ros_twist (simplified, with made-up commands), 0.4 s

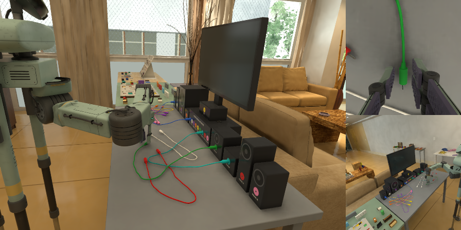R 582 109 35, 4 4 -100, -77 64 0, 26. Base. Camera 477 -856 487, 23 92 -32, 97 -23 4

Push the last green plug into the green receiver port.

twist: {linear: {x: -0.002, y: 0.000, z: -0.037}, angular: {x: 0.00, y: 0.00, z: 0.00}}
gripper: {position: 0.026}
cmd_vel: {linear: {x: 0.000, y: 0.000}, angular: {z: 0.000}}
